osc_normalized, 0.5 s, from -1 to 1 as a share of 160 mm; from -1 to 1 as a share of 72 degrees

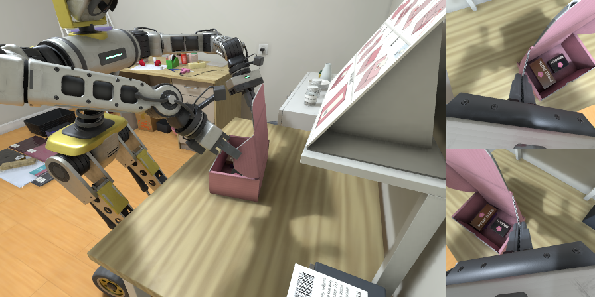R 532 -169 171, 57 42 -71, 68 -73 11, 2. L 534 106 170, 46 -28 -84, -65 -75 -11, 2. Base. Camera 647 -630 473, -25 82 -52, 96 29 -1

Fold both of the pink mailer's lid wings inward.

[-0.108, 0.178, -0.036, 0.073, -0.038, -0.421, 1.00, -0.092, -0.152, -0.030, -0.074, -0.039, 0.421, 1.00, 0.000, 0.000, 0.000]
